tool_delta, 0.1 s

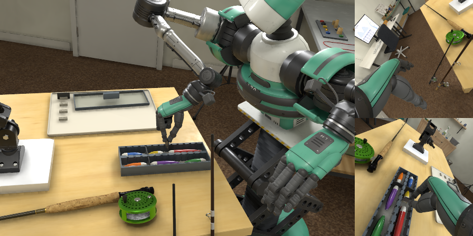R 21 617 905, -5 99 -11, -100 -5 -8, 0, tips 15 38 125, 17 51 126, 7 44 65, -10 42 58, -22 41 52. L 258 460 524, 1 100 -1, 88 -1 48, 96, tips 15 12 123, 21 -106 124, 4 -106 125, -13 -107 122, -28 -104 102. Base. Camera 1428, 4 52 86, 100 -9 0

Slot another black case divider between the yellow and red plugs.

R500500502499500501500t502510497i501492497m500500500r500500500l500500500 L500500500 B500500500
